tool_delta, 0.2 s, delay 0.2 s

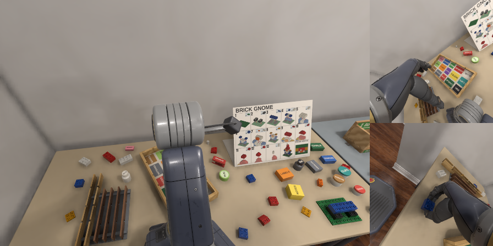R -84 740 180, 0 100 1, -98 0 -18, 27, tips 15 24 124, 23 66 125, 6 66 125, -9 40 59, -21 40 54. L -13 380 311, 0 100 0, 15 0 -99, 96, tips 15 12 123, 21 -106 124, 4 -106 125, -13 -107 122, -28 -104 102. Base. Camera 761, 0 65 76, 100 0 0

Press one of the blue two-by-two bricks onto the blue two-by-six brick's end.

R500494468500500503485t501517496i499492498m500491497r499502497l500501499 L500500500 B500500500
